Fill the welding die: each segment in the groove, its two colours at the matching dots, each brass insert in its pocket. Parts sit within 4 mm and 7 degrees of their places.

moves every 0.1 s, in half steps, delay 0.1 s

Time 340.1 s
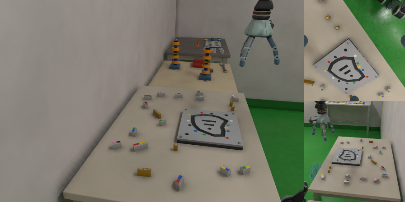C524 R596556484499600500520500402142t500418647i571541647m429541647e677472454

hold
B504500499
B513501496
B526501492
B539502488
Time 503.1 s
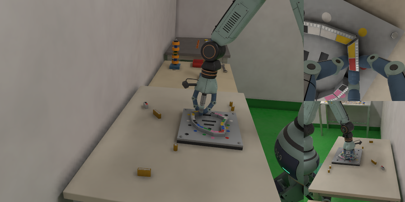C524 R550609479490600501529502596012t500484645i513507646m489505646e602477451

R500506500
hold
hold
Rt501513493i488488491m507495495
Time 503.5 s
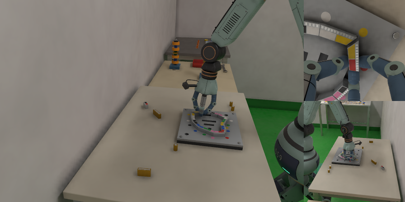C524 R550609479490600501529502596012t500484645i512507646m489505646e602478451

R497498499500500496500t501514492i487487490m509494494
R497492499500500493500t501514492i486487490
R498490501503498489500t501513493
R498492501502498485500t501513493
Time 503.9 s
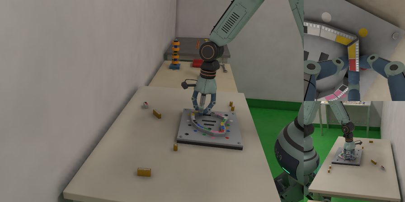C524 R549608479494600501529501596011t500485645i512507645m490505645e601478451

R498496501502500487500t501513493m508495496
hold
R500500500
R500504500
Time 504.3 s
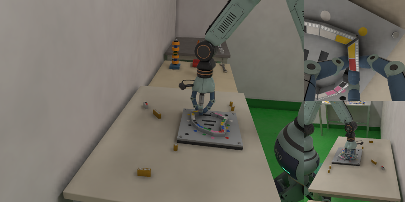C524 R549608479501600502529498596011t500485645i512507645m490505645e599479451

R500508500
R500508500
R500508500
R500508500
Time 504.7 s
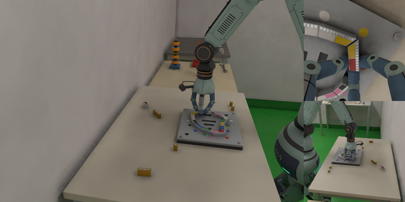C524 R549610479501600502529498596011t500485645i512507645m490505645e598479452

R500506500
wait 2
R500502500
R500500500501500497500t501510495i490491493m506496497
Rt500503499i497496498m502499499
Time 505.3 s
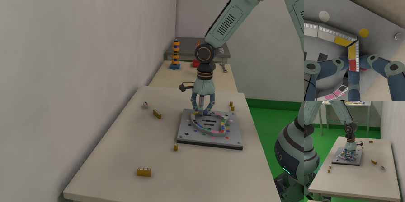C524 R550610479501600502529498596011t500485645i512507645m490505646e598479452

Rt500499500i501500500m499501500
Rt500497500i503501500m497502500
Rt500495500i504502500m496502500
Rt500493500i506504500m491505500
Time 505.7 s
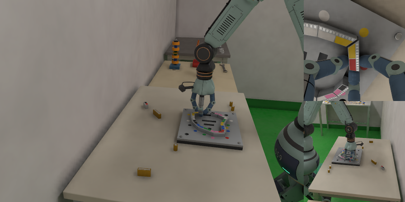C524 R550610479501600502529497596017t500482645i515508645m487507646e598479452

Rt500491501i507504501m493505501
Rt500492502
R500500500t500493502i504503501
R500498500t500499501i498499500m502499499
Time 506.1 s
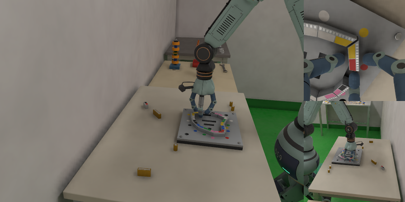C524 R550610479501600502529497596031t500475645i520512646m481511646e598479452

R500492500t500506498i490494496m509495496
R498482501t500513495i483490492m515491492
R497470502500496500500t500513495i485491492m514491492
R485466507500482500500t500505498i495497497m505497497
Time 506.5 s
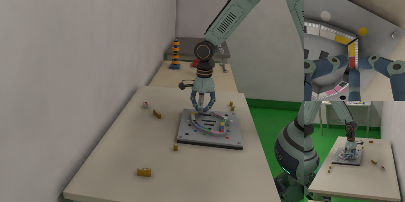C524 R549607479501600502528497596010t500482643i510506641m491505641e599479451

R472468515500466500500t500493503i509505504m491505504
R450478526498446501500t500487505i516510507m484510507
R433488532497426499500i515509506m485510506
R422496537497414499500t500494502m490506503
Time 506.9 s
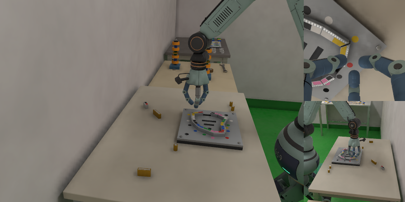C524 R541601483500600502497498600025t500477646i517510645m483509645e600478451

R416498540498408501500
R416500543498404501500
R416502543498404501500
R414502544498404501500
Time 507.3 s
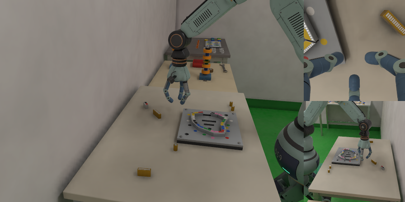C524 R521601492500600500428500569038t500473647i523513646m477513646e586489459

R413504542500404500500
R415510541500404500500
R415514541498404501500
R421516539498410501500
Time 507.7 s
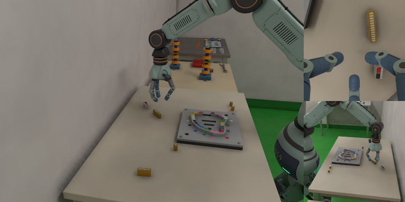C524 R505602500501600500401501514038t500473647i523513647m477513646e576498464

R430516536501420502500
R450514526501442502500
R467510516501462502500
R484506508501482502500
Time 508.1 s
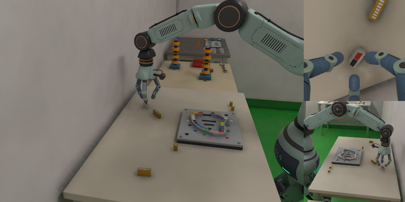C524 R492605507501600500407501463038t500473647i523513647m476513646e567514470

hold
R498500501
R500498500500500500500
R500500500
hold
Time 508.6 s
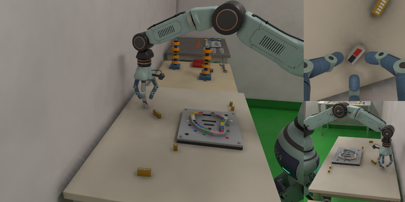C524 R491606507501600500409501458038t500473647i523513647m476513646e565516471

hold
R498506497500506500500
R497514495499512503500
R496524493499514503500
R497528495500512500500
